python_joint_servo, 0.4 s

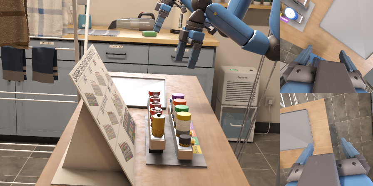R joints 17 12 119 6 -111 -13, 518 -324 1093, 34 0 -94, 0 -100 0, 94. L joints -5 -4 128 0 -113 27, 419 187 1034, 19 -1 -98, 37 -92 8, 94. Torso joints 807. Base. Camera 577 1770 1338, 0 -96 -27, -100 -2 5
right.servo_j([0.289, 0.211, 2.070, 0.104, -1.943, -0.233])
right.gripper.move(0.094)
left.servo_j([-0.090, -0.066, 2.227, -0.009, -1.970, 0.475])
left.gripper.move(0.094)
torso.move(0.807)
base.move(0.000, 0.000, 0.000)

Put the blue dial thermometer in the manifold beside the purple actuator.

right.servo_j([0.290, 0.210, 2.071, 0.105, -1.943, -0.233])
left.servo_j([-0.102, -0.065, 2.226, -0.003, -1.973, 0.478])
